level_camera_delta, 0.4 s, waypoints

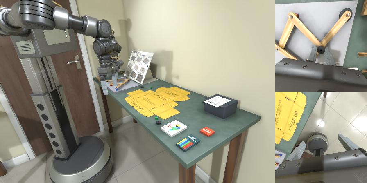R -168 261 716, 0 100 0, -24 0 -97, 110. L -246 401 1390, 0 100 0, -24 0 97, 25. Base. Camera 1261, -4 38 92, 100 10 0

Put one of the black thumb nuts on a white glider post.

R500500500 L500504500500523500475 B500500500
